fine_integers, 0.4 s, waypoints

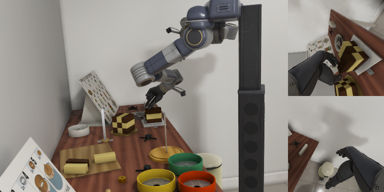R 319 -406 346, 12 5 -99, 29 -96 -2, 96, tips 15 -12 123, 21 106 124, 4 106 125, -13 107 122, -28 104 102. L 434 -103 110, 55 41 -73, -54 84 6, 33, tips 15 -23 124, 24 -71 125, 7 -71 125, -10 -41 60, -22 -41 54. Base. Camera -161 1474 515, 36 -91 -20, -93 -35 -7
31902,-40565,34596,-30679,-4516,-1918,9600,1493,-1205,12306,2112,10565,12424,394,10632,12532,-1255,10668,12163,-2815,10436,10223,43379,-10275,10998,-6581,23238,3346,3310,1478,-2304,12447,2413,-7103,12535,661,-7123,12503,-1033,-4132,5960,-2191,-4098,5372,0,0,0

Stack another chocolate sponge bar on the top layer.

31911,-40518,34611,-30694,-4519,-1918,9600,1492,-1200,12307,2113,10562,12425,393,10631,12533,-1256,10666,12164,-2816,10434,10224,47253,470,19610,-6680,24438,3386,3846,1474,-2077,12444,2412,-7270,12516,662,-7307,12500,-1021,-4011,6517,-2084,-3911,5878,-10,6,2
